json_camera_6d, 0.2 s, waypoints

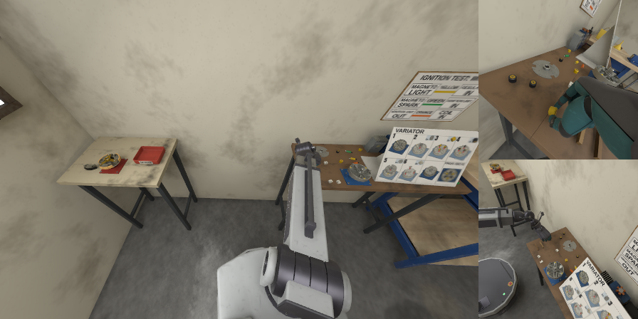R 413 13 966, -3 44 90, 99 -13 10, 0, tips 15 33 121, 16 63 122, 6 33 76, -8 29 69, -17 31 61. Base. Camera 760, 0 -66 -75
{"arm": {"position": [0.413, 0.013, 0.966], "rotation": [-0.160, -0.889, 0.428, 0.987, -0.129, 0.100], "gripper": 0.000, "thumb": [0.015, 0.033, 0.121], "index": [0.016, 0.063, 0.122], "middle": [0.006, 0.033, 0.076], "ring": [-0.008, 0.029, 0.069], "little": [-0.017, 0.031, 0.061]}, "base": [0.000, 0.000, 0.000]}

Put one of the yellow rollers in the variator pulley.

{"arm": {"position": [0.414, 0.017, 0.969], "rotation": [-0.135, -0.925, 0.355, 0.989, -0.107, 0.099], "gripper": 0.001, "thumb": [0.016, 0.037, 0.120], "index": [0.017, 0.060, 0.121], "middle": [0.006, 0.033, 0.076], "ring": [-0.008, 0.029, 0.068], "little": [-0.016, 0.031, 0.061]}, "base": [0.000, 0.001, 0.000]}
